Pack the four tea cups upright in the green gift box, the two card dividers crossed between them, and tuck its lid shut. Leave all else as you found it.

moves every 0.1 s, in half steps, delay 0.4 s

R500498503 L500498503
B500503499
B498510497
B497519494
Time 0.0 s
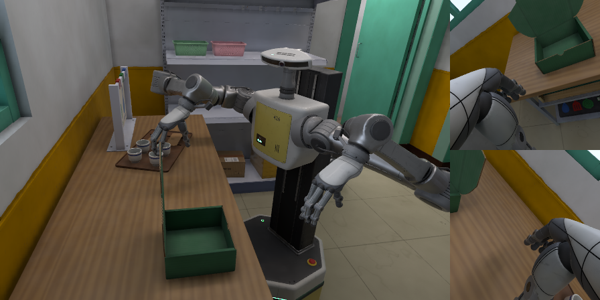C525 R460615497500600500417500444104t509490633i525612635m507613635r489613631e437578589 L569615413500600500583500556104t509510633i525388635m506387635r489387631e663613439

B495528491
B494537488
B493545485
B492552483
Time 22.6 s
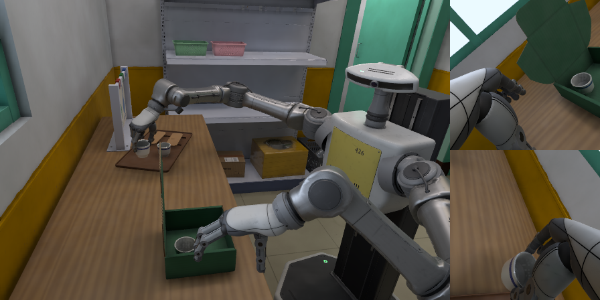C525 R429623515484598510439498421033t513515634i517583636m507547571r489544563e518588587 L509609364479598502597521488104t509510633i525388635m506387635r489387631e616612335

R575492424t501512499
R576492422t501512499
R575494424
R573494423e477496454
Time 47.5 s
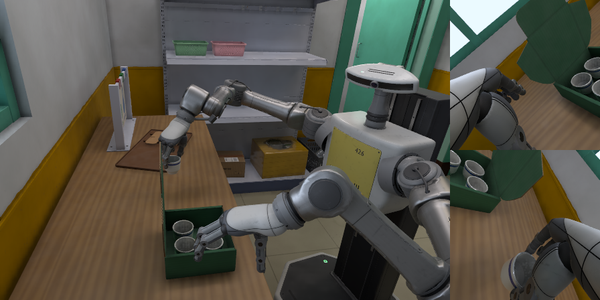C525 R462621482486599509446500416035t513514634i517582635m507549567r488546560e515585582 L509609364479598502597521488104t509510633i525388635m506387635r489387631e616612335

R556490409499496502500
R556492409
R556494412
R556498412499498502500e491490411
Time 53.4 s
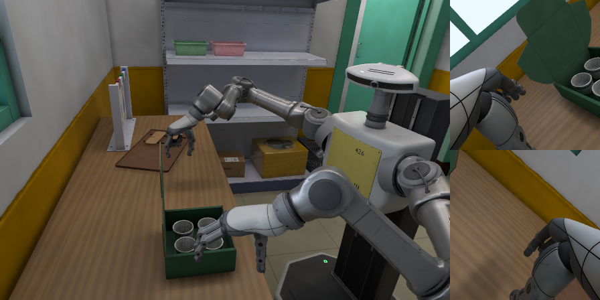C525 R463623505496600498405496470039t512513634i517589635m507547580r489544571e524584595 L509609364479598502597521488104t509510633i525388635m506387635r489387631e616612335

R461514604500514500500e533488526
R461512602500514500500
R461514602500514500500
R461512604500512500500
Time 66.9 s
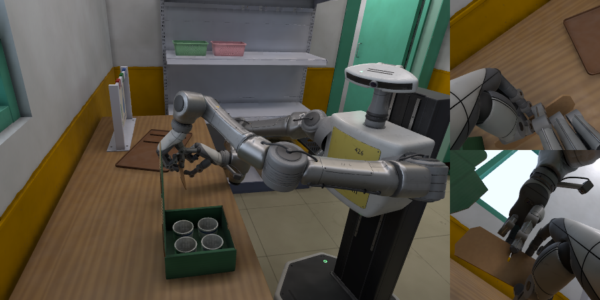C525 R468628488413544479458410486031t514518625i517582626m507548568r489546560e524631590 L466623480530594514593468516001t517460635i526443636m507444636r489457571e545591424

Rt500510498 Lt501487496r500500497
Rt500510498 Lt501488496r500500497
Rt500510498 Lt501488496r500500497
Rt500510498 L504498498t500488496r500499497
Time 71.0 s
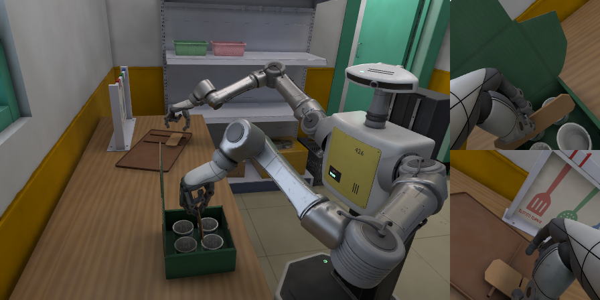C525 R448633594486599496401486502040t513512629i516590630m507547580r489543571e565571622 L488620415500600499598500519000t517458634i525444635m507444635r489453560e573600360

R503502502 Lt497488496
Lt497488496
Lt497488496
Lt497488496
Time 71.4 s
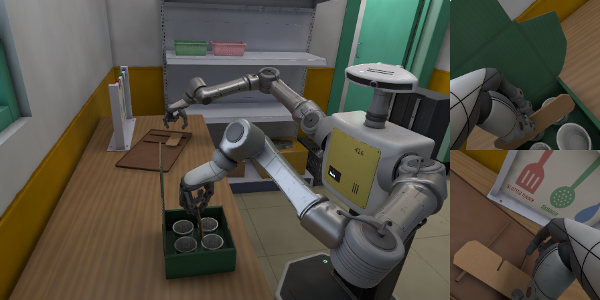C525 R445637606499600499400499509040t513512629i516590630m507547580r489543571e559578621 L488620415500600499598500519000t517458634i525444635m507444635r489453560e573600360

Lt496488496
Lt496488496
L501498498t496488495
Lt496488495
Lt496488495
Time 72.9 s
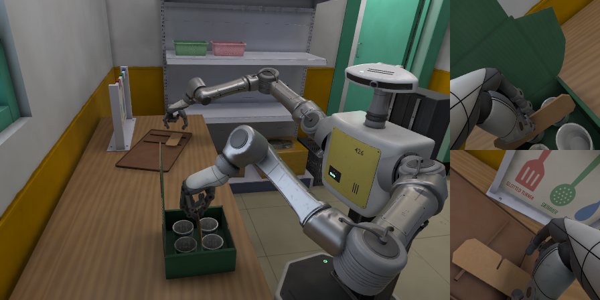C525 R446638606500600500400500509040t513512629i516590630m507547580r489543571e558578621 L488623415494600498598506518000t517458634i526444636m507444635r489453560e574604358

L504540498t495488496
L503528500t495488496
L503516500t495488496
Lt495488496
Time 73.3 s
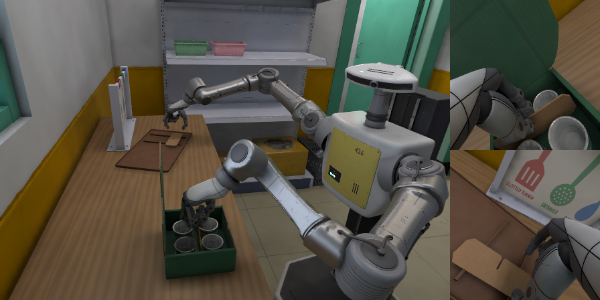C525 R445638606500600500400500509040t513512629i516590630m507547580r489543571e558578621 L488632415493600498598507517000t517458633i526444635m507444635r489453560e576610357

Lt495488496
Lt495488496
Lt495488496
R501502498t500501499i500499499 L501500498t497494498i499503499m500502499
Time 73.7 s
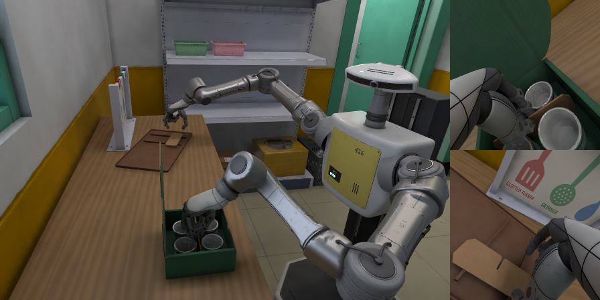C525 R446638606500600500400500509040t513512629i516590630m507547580r489543571e558578621 L488639415493600498598507517000t517458633i526444635m507444635r489453560e576614357

R501510498 Lt500500499i500501500m500501500
R502520497 Lt500501500i500499500m500499500
R501530496 Lm500499500
R502532497 L503494500t500501500i500498500m500498500
R502524497 L503484500i500498500m500498500
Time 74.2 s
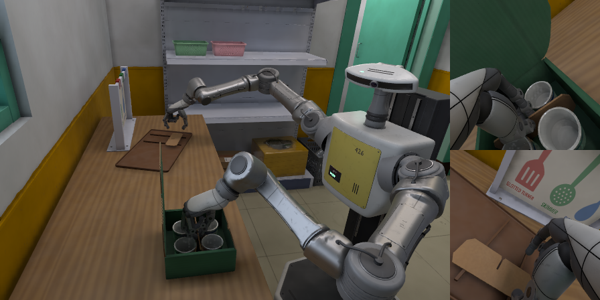C525 R445638606500600500400500509039t513513629i516589630m507547580r489543571e558579621 L488639415493600498598507517000t517459634i526444636m507444635r489453560e576614357

R502516497 L504470498t500503500i500497500m500497500e498482499
R503514500 L504458498i500496500m500496500r500501502e494472501
R504512501 L501446498i500495500m500496500r500502505e493468502
R503508500 L501436498t500500501m500497500r500503507e492462504
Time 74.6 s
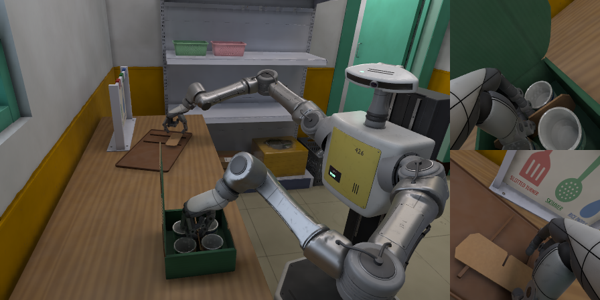C525 R445644606500600500400500510038t513513628i516588629m507547580r489543571e557580621 L488639415493600498598507517002t517461634i526442636m507443635r489453560e576614357

L503438500r500502507
L503452500r500501506
L501472498
L501488498
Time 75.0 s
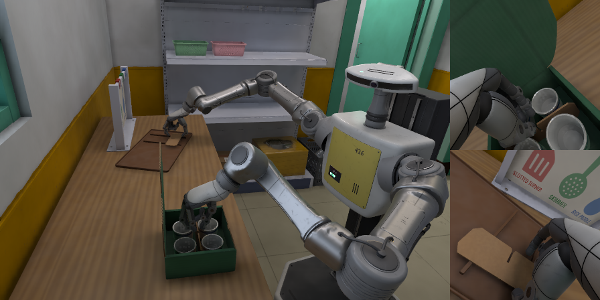C525 R445648606500600500400500509038t513513628i516588629m507547580r489543571e557582621 L488631415493600498598507517009t516463634i526438636m507439635r489454562e576609357

Lr500500501
R503498500
hold
R503500500t501503497i500496497
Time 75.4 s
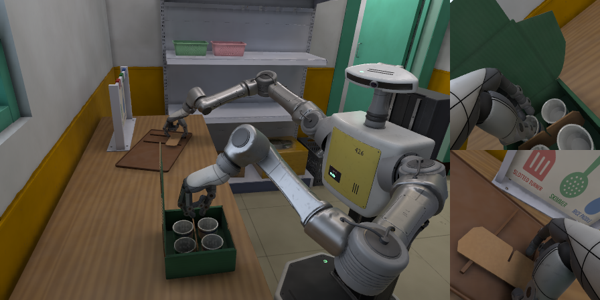C525 R445649606500600500400500509038t513513628i516588629m507547580r489543571e557582621 L488621415493600498598507517010t516463635i526436636m507437635r489457570e574602358

R501502498t501506494i500493494
R501504498t502509495i501490495
R503502500t500504500i500500501
Ri500498501m500500499r500500498
Rt499503502i500497501m500500497r500500497
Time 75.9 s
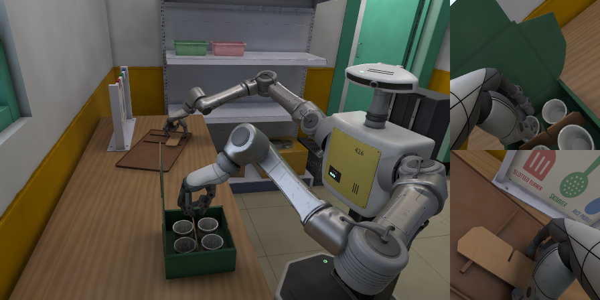C525 R445649606500600500400500509037t513514627i516588629m507547580r489543571e557582621 L488621415493600498598507517010t516463635i526436636m507437635r489457571e574602358

R503502500t500504500i501495498r500500497
Rt500505499i501494498m500500497r500500497
R503500500t500506499i501494498m500500497r500500497
R503492500t500507499i501492498m500500497r500500497
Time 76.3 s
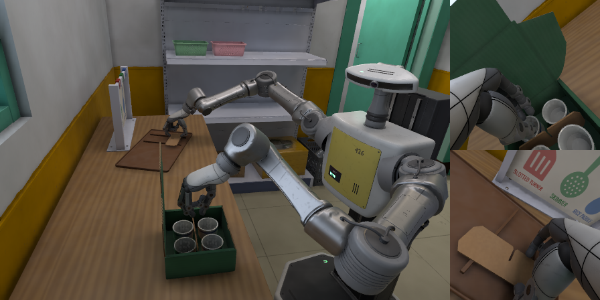C525 R445649606500600500400500509029t514519624i517582626m507547580r489543571e557582621 L488621415493600498598507517010t516463635i526436636m507437635r489457571e574602358

R503478500t500508498i501491497m500500497r500500497
R503462500t500509498m500500497r500501497
R504458498t500509498m500500497r500501497
R504462498t500509498m500500497r500501497 L504498498
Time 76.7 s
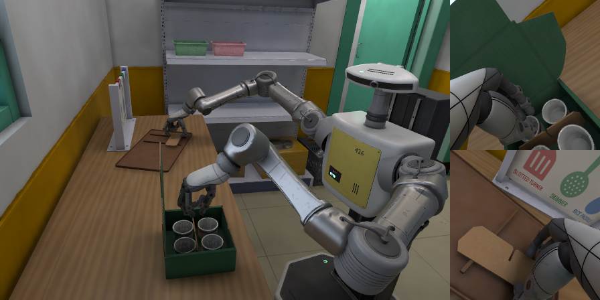C525 R445649606500600500400500510029t514519625i517581625m507547575r489543567e557582621 L488621415493600498598507517010t516463635i526436636m507437635r489457571e574602358

R501474498t500509498m500500497r500501498
Rt500509498m500500497r500501498
R503496500t500509498m500501498r500501499
Rt500509498m500501498r500502499
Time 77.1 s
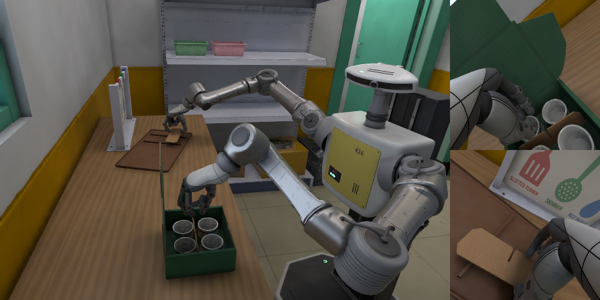C525 R445642606500600500400500509029t514519624i517581624m507547572r489544563e558580621 L488621415493600498598507517010t516463635i526436636m507437635r489457571e574602358

Rt500509498
Rt500509498
R502496497498502499500t500509498 L503498500500500503500t500501500i500499500m500498501
R505488487497504495500t500509498 L503498502499504504500t499504500i500496500m500495501
R508480471493504489500t500509498 L502498507501508506500t499506500i500494500m500494501
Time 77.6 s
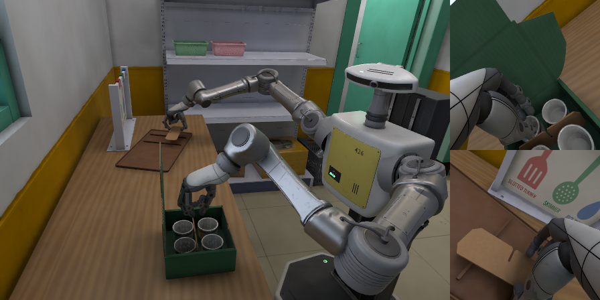C525 R445640606500600500400500509029t514519624i517581624m507548568r489546560e558579621 L488621415493600498598507517010t516463635i526436636m507437635r489457571e574602358

R514478443486506482500t500509499 L501498521503512510500m500495500
R521482415483508476500t500509499 L500496536502516514500
R525488400483508474500t500509499 L500494546500518516500
R526490396483508474500t501510498e458522479 L500494551500518516500
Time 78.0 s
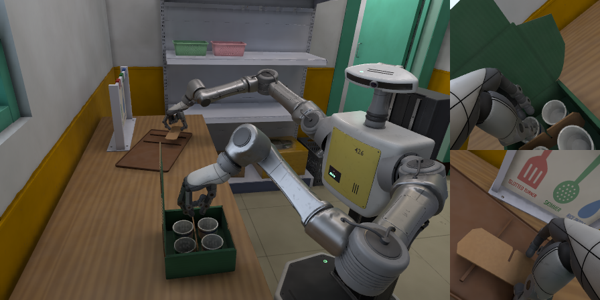C525 R446639604503600498401503511029t514519624i517581624m507548568r489547560e557580621 L488620416491600498598509515015t516465635i526434636m507434636r489457571e575603358

R524492395483508476500 L498496554503518515500
R526492393484508478500 L498496554503518515500
R527494394486508476500 L498494554500518516500
R527494394487508477500 L498492554500520516500
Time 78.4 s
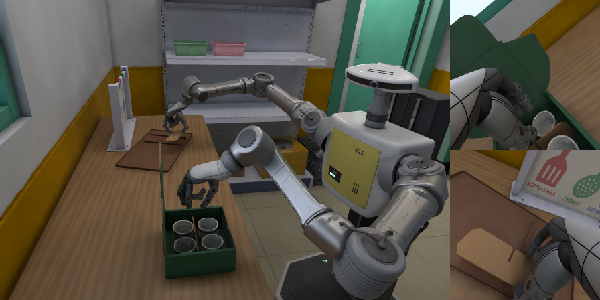C525 R451636585519597485404522515029t514519624i517581624m507548568r489547560e552583619 L487620424481598500598519503023t515469635i526430636m507430636r489457571e574606358

R526494396488508480500 L498494554503520515500e489516514
R524492395488510480500 L499494553503518515500
R524490395490510480500 L500494551503518515500
R527492394492508481500 L499494550503520515500
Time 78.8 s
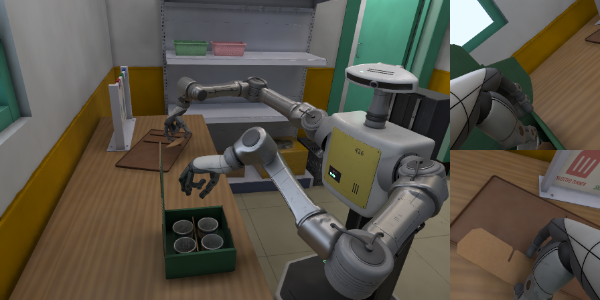C525 R457635561534590473410540518029t514519624i517581624m507548568r489547560e543587614 L486619437470595504595530490023t515469635i526430636m507430636r489457571e572609361

R527492394492508481500e455514454 L497496549502520517500
R526492396492510481500e451508446 L499494547500518516500
R524490395494510482500e450512440 L499494547502518514500
R526490393495510483500 L498496544503520515500
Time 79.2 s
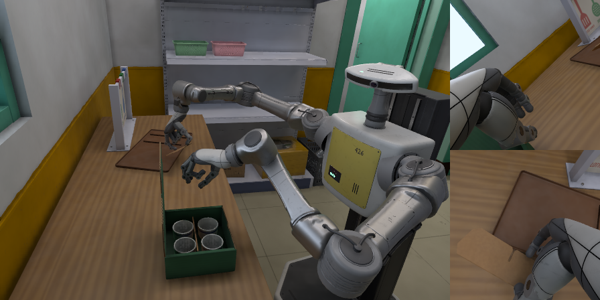C525 R462634538545581463419554521029t514519624i517581624m507548568r489547560e533592606 L484618449461591511589540477023t515469635i526430636m507430636r489457571e569613365

R526490393496510482500 L496496540503520515500
R527490394498510483500 L496498540503520515500
R525490397498510483500 L496502538503518515500
R523490403498510483500 L494506533502518514500
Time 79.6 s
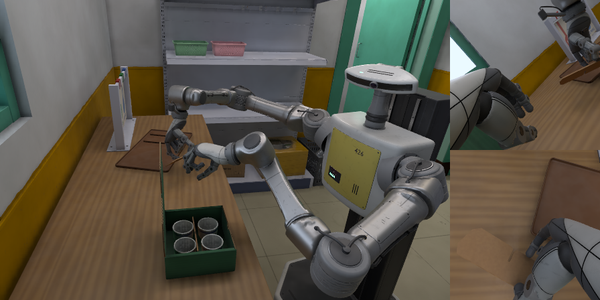C525 R467632514552573456428566524029t514519624i517581624m507548568r489547560e523594596 L483617460453587517579550466023t515469635i526430636m507430636r489457571e567617368

R518494428498510483500 L494508521501514511500
R513496454497508488500 L494506511501508508500
R508496481498504493500 L498502506
R504496495 L503500502502502501500
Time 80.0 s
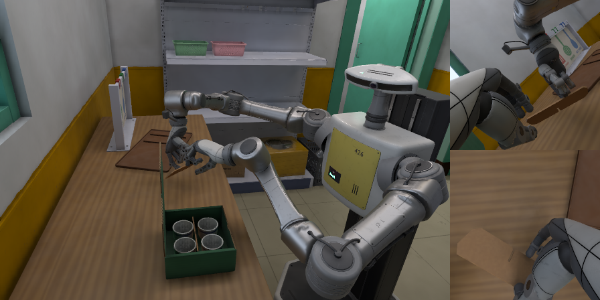C525 R472630494557566451438574527029t514519624i517581624m507548568r489547560e514597581 L482616468447581525569558457023t515469635i526430636m507430636r489457571e565623372

R503498500
hold
hold
hold
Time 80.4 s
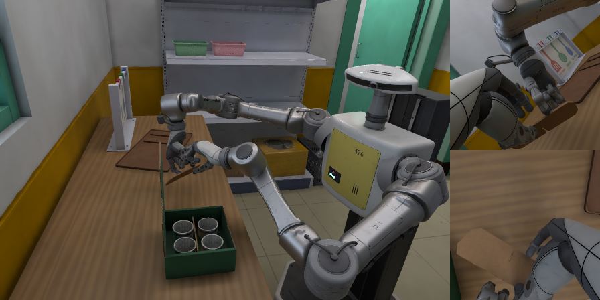C525 R475629483561559447448580530029t514519624i517581624m507548568r489547560e510597573 L480618472445578529562562452023t515469635i526430636m507430636r489457571e565626373

L496502502t501495500i500504500m500504500
L489508507498500499500t501493500i500506500m500506500
L485514509
L484518510500498500500t501494500i500506500m500506500e493506515
L488518509t501495500i500506500m500506500e496510515
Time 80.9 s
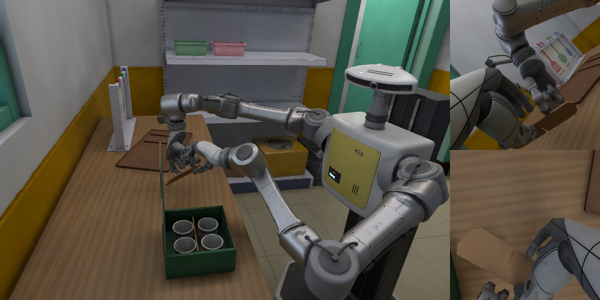C525 R475629483561559447448580529029t514519624i517581624m507548568r489547560e510598573 L480618471445578530562562452023t515469635i526430636m507430636r489457571e565626373

L492514504t501495500i500506500m500506500
L497508500t501495500i500506500m500506500
Lt500498499i500502499m500501499
Lt501493497i499503498m500503498r500500499
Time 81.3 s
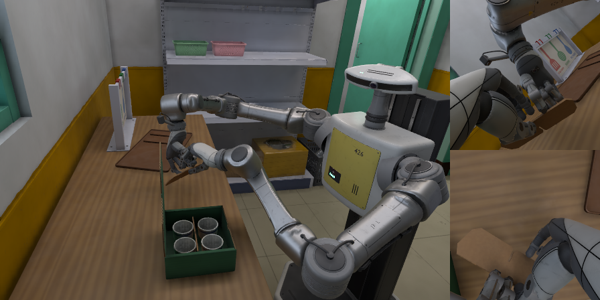C525 R475629483561559447448580529029t514519624i517581624m507548568r489547560e510597573 L476621473445578529563561452010t516462635i526436636m507436636r489457571e564627376

Lt501487494i498505497m499505496r500500497
Lt501485495i498506498m499506497
Lt501487495r500500497
Lt501487496i499506498r500500497
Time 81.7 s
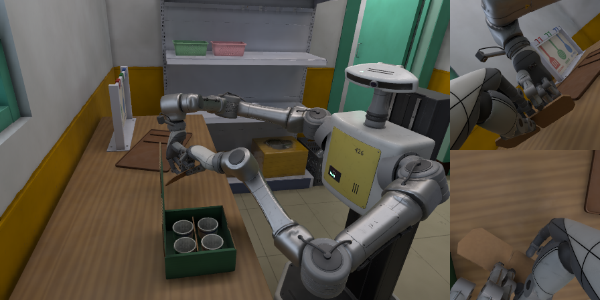C525 R475629483561559447448580529029t514519624i517582624m507548568r489547560e510597573 L475624474445578529563562452000t517459635i526442636m507442636r489457571e564629377

Lt501487495m500506497r500500497
Lt501487495r500500497
Lt501487495r500499497
Rt501507499i501493499 Lt500487496r500499497
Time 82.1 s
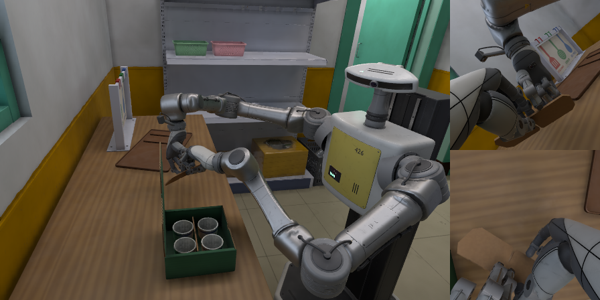C525 R475629483561559447448580529029t514519624i517582624m507548568r489547560e510597573 L475624474445578529563562452000t517457634i525442635m506442635r489456568e564629377

Rt500502500i500498500 Lt500488496r500499497
R504498498t500499500i500500501 Lt500487495
Rt500499501i500501501 Lt500487495r500499498
R500496500t500498502 L503496500498502499500t500487495
R492490507t500499501i500502502 L508490493492506494500t500487495r500498499
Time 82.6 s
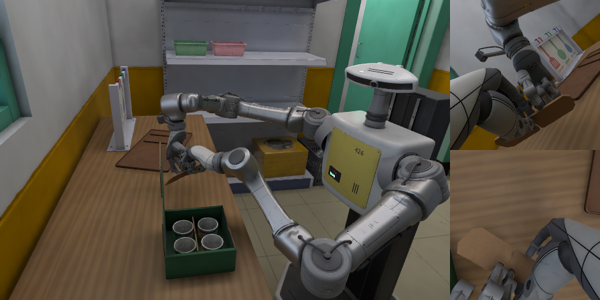C525 R475629483561559447448580529029t514519624i517582624m507548568r489547560e510597573 L475624474445578529563562452000t517457634i526442635m507442635r489456563e564629377

R486480514499500502500t499497504i500504504 L516484482486510489500t500487495
R485474516501494508500t499496504i500505505m500499504r500498503 L526474467480512484500t500488495
R486472512504486518500t499492503i500505503m500498507r500499505 L534466450475514480500t500488495
R496470502505476532500t500497501m500498508r500499506 L536466434475518480500t500488495
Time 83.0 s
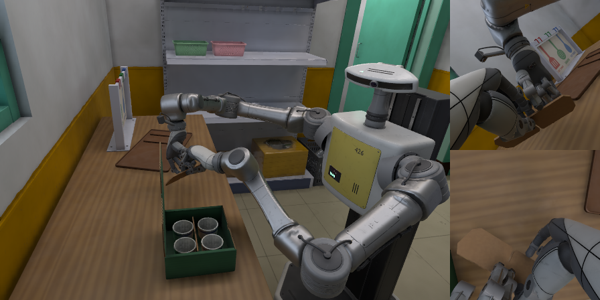C525 R474629483561559447448580529031t514518625i517582625m507548568r489547560e510597573 L475624474446579529563561452000t517457634i526442635m507442635r489455561e564628377

R506468492507468543500m500500507r500499506 L535468426476520479500t500488496
R511468489506464548500t500499500m500501506r500499505 L530474417476522479500t500488496
R513470487506464548500t500500499r500498504 L525480410478526480500t500488496
R513470487507464546500r500499503 L519486408482528481500t500488496
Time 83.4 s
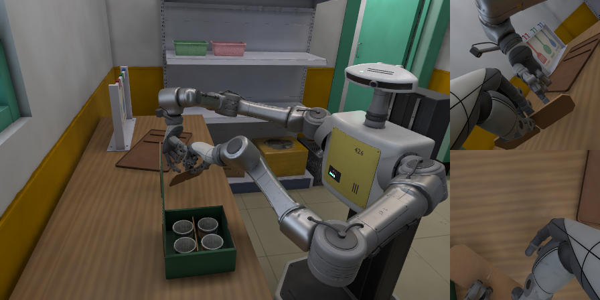C525 R471625486559563450441576527037t513514629i517588630m507547571r489546563e510594573 L480620467457588521564546438000t517457634i526442635m507442635r489453560e565607369

R514468486507464546500m500500501 L514492407485530480500t500488496
R515466487507464546500 L509498408486532479500t500488496
R517464488507464546500 L503504408488532480500t500488496
R517460488505462545500t500500501 L501512414489534481500t499488496
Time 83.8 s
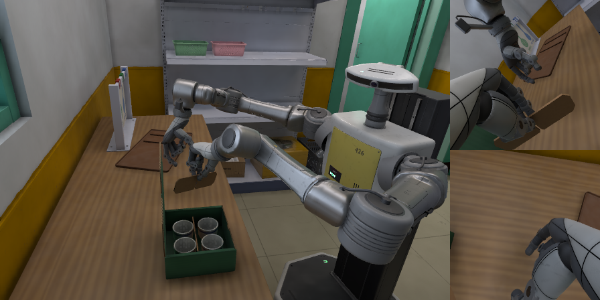C525 R471619485544584468414550511040t513512629i516589630m507547579r489544569e511591575 L487615449472596511557525422000t517457634i526442635m507442635r489453560e574584360

R515454487505462545500 L498518422491532483500t499488496
R515442484507464543500 L496522443491528485500t499488496
R516434480508466539500 L497524465491520488500t499488496
R512448481507474531500 L501516483493510492500t499488495
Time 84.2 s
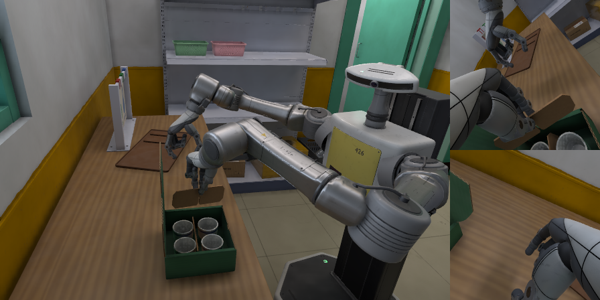C525 R473612483519597482402516487039t513512628i516589630m507547580r489544571e512589577 L489614429487599505539510409000t517457634i526442635m507442635r489453560e577582358

R508468486502482520500 L502506494t499488495
R505484494501492508500 Lt499488496
R504494498500498503500 Lt499488496
R503500500 Lt499488496
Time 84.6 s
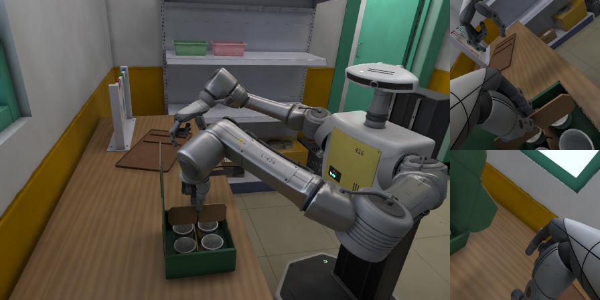C525 R475601479490599489409487460040t513512629i516589630m507547580r489544571e513586579 L489619416498600501520502402000t517457634i526442635m507442635r489453560e572585362

Lt499488496
Lt499488496
Lt499488496
L500506500504502501500t499488496
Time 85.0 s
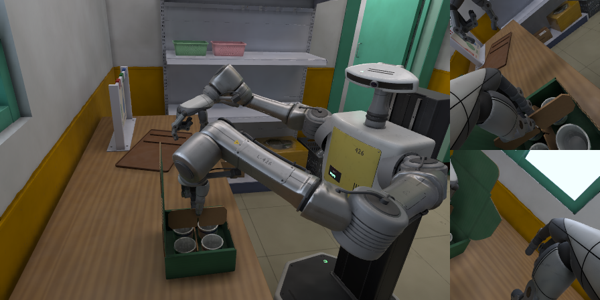C525 R475596478481598490415479453040t513512629i516589630m507547580r489544571e513585578 L489619415500600500519500402000t517457634i526442635m507442635r489453560e571585363

L498518499512502501500t499488496
L497528498513502503500t499488496m499505498
L500532497t499488496
L501536498t499488495
